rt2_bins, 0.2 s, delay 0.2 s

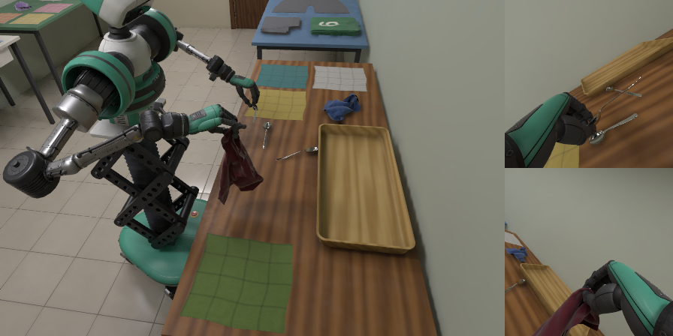R 434 -270 1132, 56 32 -76, 67 38 65, 0, tips 17 46 121, 21 57 126, 4 50 123, -12 49 122, -27 87 110. L 407 227 921, 30 -18 -94, -95 5 -31, 0, tips 16 -42 124, 21 -55 126, 4 -54 125, -13 -57 122, -28 -51 109. Base. Camera 626 -1031 1680, -13 74 -66, 99 15 -3

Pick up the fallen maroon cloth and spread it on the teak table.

0 134 134 129 128 128 128 255 128 128 128 128 128 128 128 128 128 128 128 128 128 128 128 124 129 113 134 122 116 255 128 127 127 128 128 128 128 128 128 128 128 128 128 128 128 128 128 128
